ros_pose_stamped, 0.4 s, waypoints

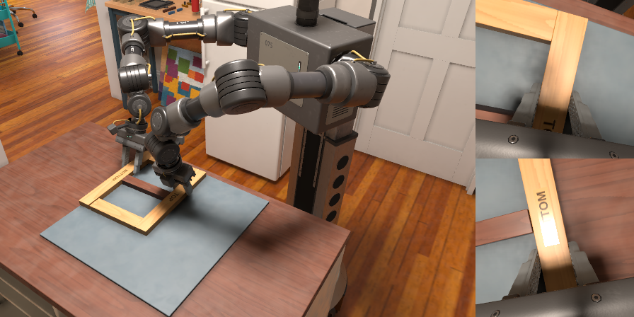R 574 -185 885, 33 15 -93, 42 -91 0, 38. L 490 0 886, -32 -15 -94, -44 90 1, 38. Base. Camera 928 865 1690, -48 -65 -58, -81 58 2
right_pose: {position: {x: 0.5743, y: -0.1850, z: 0.8850}, orientation: {x: -0.960, y: -0.211, z: -0.178, w: 0.037}}
right_gripper: {position: 0.0377}
left_pose: {position: {x: 0.4897, y: 0.0001, z: 0.8856}, orientation: {x: 0.221, y: -0.959, z: 0.037, w: 0.174}}
left_gripper: {position: 0.0376}
base: {forward: 0.0000, left: 0.0000, turn_left: 0.000}

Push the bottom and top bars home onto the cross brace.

right_pose: {position: {x: 0.5704, y: -0.1757, z: 0.8849}, orientation: {x: -0.959, y: -0.216, z: -0.178, w: 0.041}}
right_gripper: {position: 0.0277}
left_pose: {position: {x: 0.4951, y: -0.0096, z: 0.8854}, orientation: {x: 0.221, y: -0.959, z: 0.039, w: 0.171}}
left_gripper: {position: 0.0277}
base: {forward: 0.0002, left: 0.0000, turn_left: 0.000}
